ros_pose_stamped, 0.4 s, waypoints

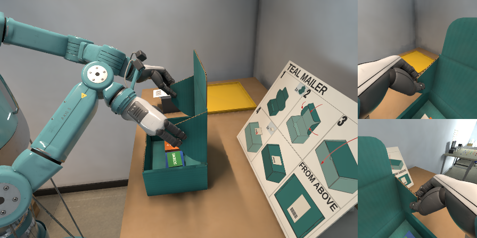R 575 -130 186, 61 16 -77, 26 -97 0, 0, tips 17 38 124, 21 53 125, 4 49 124. L 604 112 185, 56 -31 -77, -48 -88 0, 0, tips 16 -39 124, 20 -54 125, 4 -50 124. Base. Camera 516 -589 512, 11 85 -52, 98 -19 -9
right_pose: {position: {x: 0.5751, y: -0.1300, z: 0.1855}, orientation: {x: -0.933, y: -0.124, z: -0.335, w: 0.044}}
right_gripper: {position: 0.0000}
right_thumb: {thumb_x: 0.0170, thumb_y: 0.0378, thumb_z: 0.1236}
right_index: {index_x: 0.0212, index_y: 0.0526, index_z: 0.1251}
right_middle: {middle_x: 0.0039, middle_y: 0.0493, middle_z: 0.1240}
left_pose: {position: {x: 0.6038, y: 0.1123, z: 0.1854}, orientation: {x: 0.911, y: -0.233, z: 0.328, w: 0.085}}
left_gripper: {position: 0.0000}
left_thumb: {thumb_x: 0.0165, thumb_y: -0.0390, thumb_z: 0.1238}
left_index: {index_x: 0.0199, index_y: -0.0537, index_z: 0.1250}
left_middle: {middle_x: 0.0040, middle_y: -0.0502, middle_z: 0.1244}
base: {forward: 0.0000, left: 0.0000, turn_left: 0.000}

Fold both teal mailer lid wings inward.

right_pose: {position: {x: 0.5569, y: -0.1153, z: 0.1657}, orientation: {x: -0.895, y: -0.155, z: -0.418, w: 0.016}}
right_thumb: {thumb_x: 0.0167, thumb_y: 0.0509, thumb_z: 0.1186}
right_index: {index_x: 0.0197, index_y: 0.0414, index_z: 0.1208}
right_middle: {middle_x: 0.0047, middle_y: 0.0485, middle_z: 0.1232}
left_pose: {position: {x: 0.5827, y: 0.1022, z: 0.1653}, orientation: {x: 0.872, y: -0.261, z: 0.411, w: 0.060}}
left_thumb: {thumb_x: 0.0165, thumb_y: -0.0525, thumb_z: 0.1184}
left_index: {index_x: 0.0202, index_y: -0.0437, index_z: 0.1210}
left_middle: {middle_x: 0.0048, middle_y: -0.0495, middle_z: 0.1236}
